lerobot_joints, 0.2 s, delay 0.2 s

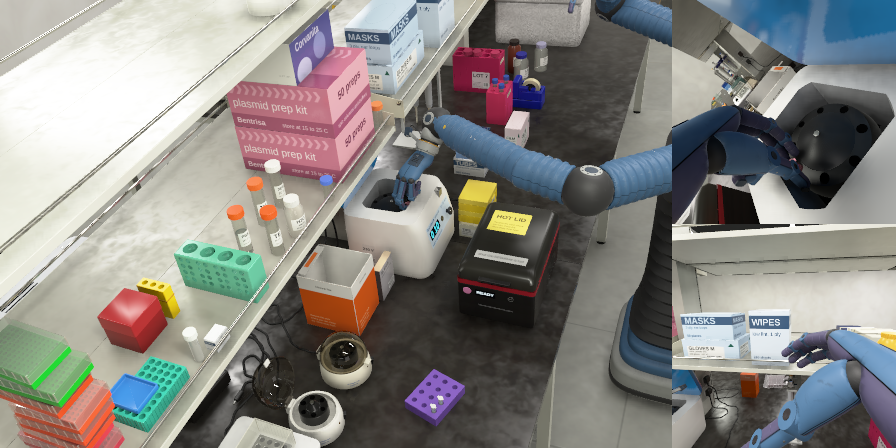R joints 95 35 -42 128 -128 91 -79, 581 -21 1404, 44 69 -58, 89 -25 38, 116, tips 15 -27 139, 23 111 142, 6 111 142, -11 111 137. L joints 110 55 -104 87 56 -98 102, 835 554 1035, 7 11 -99, -28 -95 -12, 25, tips 15 -21 145, 24 -61 142, 6 -61 142, -9 -31 71. Torso joints 314. Camera 176 2025 2231, 42 -67 -61, -89 -42 -14
{"right_j1.pos": 95.2, "right_j2.pos": 35.1, "right_j3.pos": -42.1, "right_j4.pos": 127.9, "right_j5.pos": -128.1, "right_j6.pos": 90.6, "right_j7.pos": -78.7, "right_grip.pos": 100, "right_thumb_x.pos": 15.0, "right_thumb_y.pos": -27.0, "right_thumb_z.pos": 138.7, "right_index_x.pos": 23.0, "right_index_y.pos": 110.7, "right_index_z.pos": 142.2, "right_middle_x.pos": 6.1, "right_middle_y.pos": 111.0, "right_middle_z.pos": 142.1, "right_ring_x.pos": -10.6, "right_ring_y.pos": 111.5, "right_ring_z.pos": 137.5, "left_j1.pos": 110.4, "left_j2.pos": 54.9, "left_j3.pos": -104.3, "left_j4.pos": 86.8, "left_j5.pos": 55.9, "left_j6.pos": -98.1, "left_j7.pos": 101.8, "left_grip.pos": 22, "left_thumb_x.pos": 15.1, "left_thumb_y.pos": -21.0, "left_thumb_z.pos": 144.8, "left_index_x.pos": 23.6, "left_index_y.pos": -61.5, "left_index_z.pos": 142.2, "left_middle_x.pos": 6.1, "left_middle_y.pos": -61.0, "left_middle_z.pos": 142.3, "left_ring_x.pos": -8.7, "left_ring_y.pos": -31.4, "left_ring_z.pos": 70.8, "t1.pos": 314.4}

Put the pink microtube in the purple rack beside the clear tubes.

{"right_j1.pos": 95.2, "right_j2.pos": 35.1, "right_j3.pos": -42.1, "right_j4.pos": 127.9, "right_j5.pos": -128.1, "right_j6.pos": 90.6, "right_j7.pos": -78.7, "right_grip.pos": 100, "right_thumb_x.pos": 15.0, "right_thumb_y.pos": -27.0, "right_thumb_z.pos": 138.7, "right_index_x.pos": 23.1, "right_index_y.pos": 110.7, "right_index_z.pos": 142.2, "right_middle_x.pos": 6.1, "right_middle_y.pos": 110.9, "right_middle_z.pos": 142.1, "right_ring_x.pos": -10.6, "right_ring_y.pos": 111.5, "right_ring_z.pos": 137.5, "left_j1.pos": 110.4, "left_j2.pos": 54.9, "left_j3.pos": -104.3, "left_j4.pos": 86.8, "left_j5.pos": 55.9, "left_j6.pos": -98.1, "left_j7.pos": 101.8, "left_grip.pos": 10, "left_thumb_x.pos": 14.7, "left_thumb_y.pos": -26.6, "left_thumb_z.pos": 144.7, "left_index_x.pos": 23.6, "left_index_y.pos": -52.5, "left_index_z.pos": 142.8, "left_middle_x.pos": 6.0, "left_middle_y.pos": -52.7, "left_middle_z.pos": 142.3, "left_ring_x.pos": -8.8, "left_ring_y.pos": -31.4, "left_ring_z.pos": 70.8, "t1.pos": 314.4}
